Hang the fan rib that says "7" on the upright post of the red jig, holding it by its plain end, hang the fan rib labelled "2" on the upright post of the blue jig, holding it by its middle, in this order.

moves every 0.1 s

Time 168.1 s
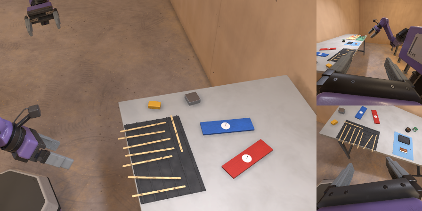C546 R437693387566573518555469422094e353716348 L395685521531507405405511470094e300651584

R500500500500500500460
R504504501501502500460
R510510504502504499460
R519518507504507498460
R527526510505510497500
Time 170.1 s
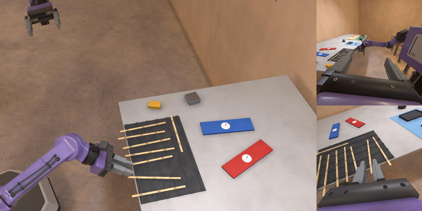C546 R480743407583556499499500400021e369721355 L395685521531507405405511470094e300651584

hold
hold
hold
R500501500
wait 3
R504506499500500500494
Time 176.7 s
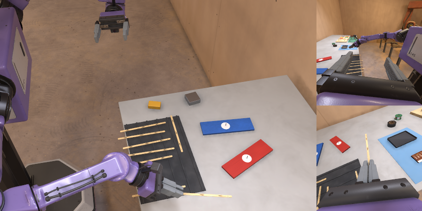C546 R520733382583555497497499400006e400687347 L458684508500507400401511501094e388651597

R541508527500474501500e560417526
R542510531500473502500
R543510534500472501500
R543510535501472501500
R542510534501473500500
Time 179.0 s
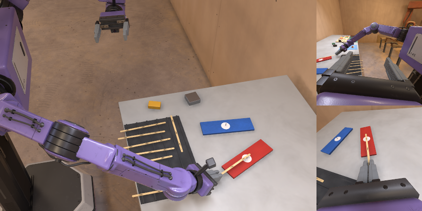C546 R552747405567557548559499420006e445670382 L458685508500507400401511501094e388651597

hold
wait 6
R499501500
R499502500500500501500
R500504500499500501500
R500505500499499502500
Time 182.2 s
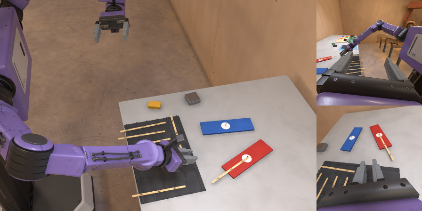C546 R528739421571559538547500412021e427664362 L458685508500507400401511501094e388651597

R443495548500512499500
R443495547501512499500
R443496548501512498500
R443498548501512499500
R444500546501512499500
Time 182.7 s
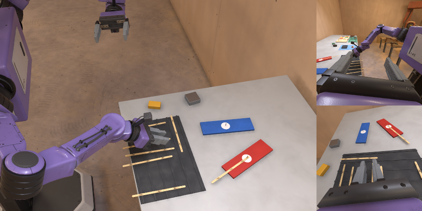C546 R506738439577558527533499406021e424671359 L458684508500507400401511501094e388651597

R447503542501511500500
R454508534501509500500e531492529
R463513525501507500500
R474517515
R484516507
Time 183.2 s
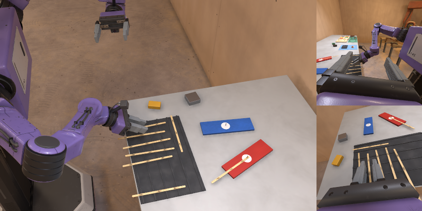C546 R489741452580557518522500402021e435669369 L458685508500507400401511501094e388651597

R491512502
hold
hold
hold
hold
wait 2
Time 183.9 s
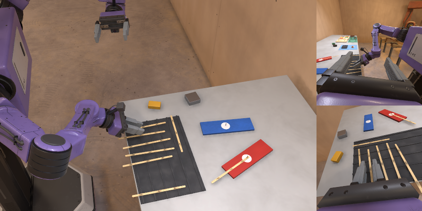C546 R486744452580558518521501402021e436670370 L458685508500507400401511501094e388651597

R504506501500500500494
R507512502
R509517503
R508518503
R505516502
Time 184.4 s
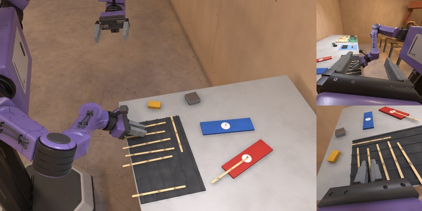C546 R489749453580558518521501402015e439672372 L458685508500507400401511501094e388651597

R503512501
R501508500
hold
hold
hold
R500501500499500500485
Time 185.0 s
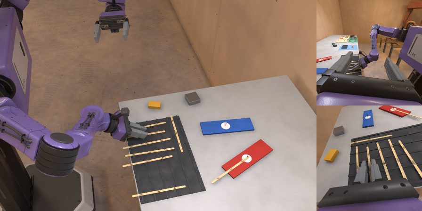C546 R489752453580557518521501402015e440673374 L458684508500507400401511501094e388651597

hold
hold
R500501500500500500500
hold
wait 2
R501490501
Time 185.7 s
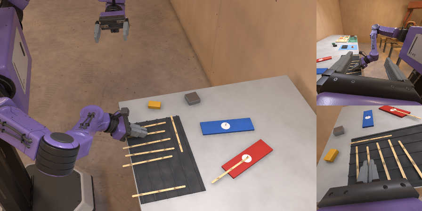C546 R489752453580557517521500402006e440673374 L458685508500507400401511501094e388651597

R504479501
R515467503
R528464504499501500500
R547471507499502500500
R562481509499503500500
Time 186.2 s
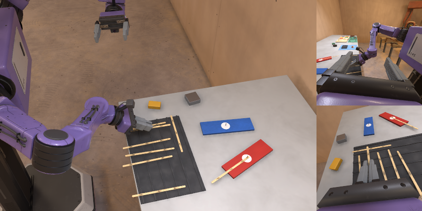C546 R496742454580557516520499402006e439669373 L458684508500507400401511501094e388651597

R572491510499503500500
R576496511499503499500
R577498511498503499500
R577499510498503499500
R575500510498503499500
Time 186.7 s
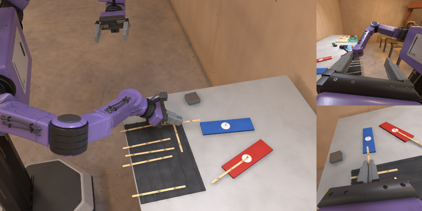C546 R525740458581558511516497401006e447668386 L458685508500507400401511501094e388651597

R571502510499503499500
R561506509499503499500
R550511507
R533514504
R520516502
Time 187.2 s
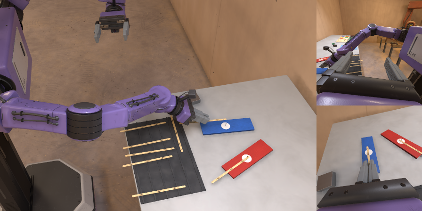C546 R548742462582557508513495401006e452674401 L458685508500507400401511501094e388651597

R509514501
R503511500500500500500
R501506500
hold
hold
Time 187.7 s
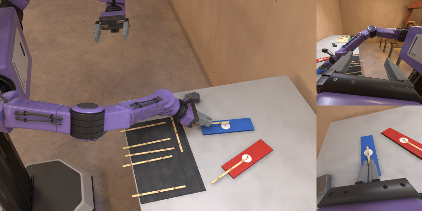C546 R550746462582557508513495401006e453677403 L458685508500507400401511501094e388651597

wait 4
R500501500
R499503499
R499504499
R500504499
R500503500
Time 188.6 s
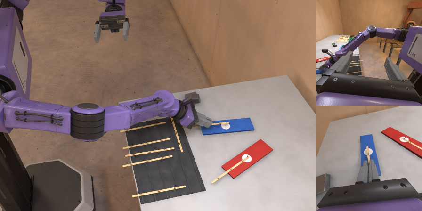C546 R550747462582557508513495401006e453678404 L458685508500507400401511501094e388651597

hold
hold
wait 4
R500501500
hold
hold
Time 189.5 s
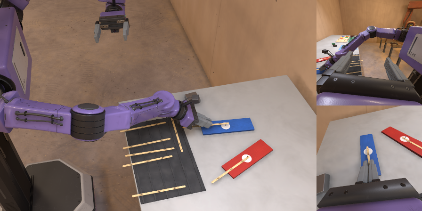C546 R550748462582557508513495401006e453678404 L458685508500507400401511501094e388651597

hold
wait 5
R500501500500500501500
R500502500500500502500
R500503500499500504500
R500504500499500504500
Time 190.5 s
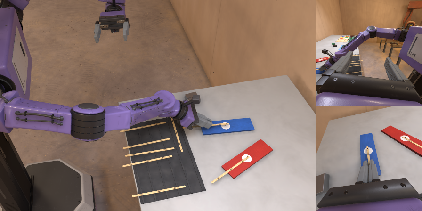C546 R550749462581559508513495401006e453678404 L458685508500507400401511501094e388651597

R500504500499500504500
R500504500500500504500
hold
hold
hold
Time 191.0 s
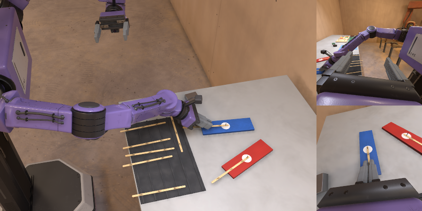C546 R550750462578562507513496401006e453678405 L458685508500507400401511501094e388651597

hold
hold
R500500500499500500524
hold
hold
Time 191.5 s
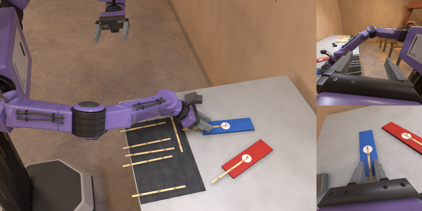C546 R550750462578563507513495401030e454678406 L458685508500507400401511501094e388651597

hold
R498495500
R496486499
R491475499
R485465497
R475461496
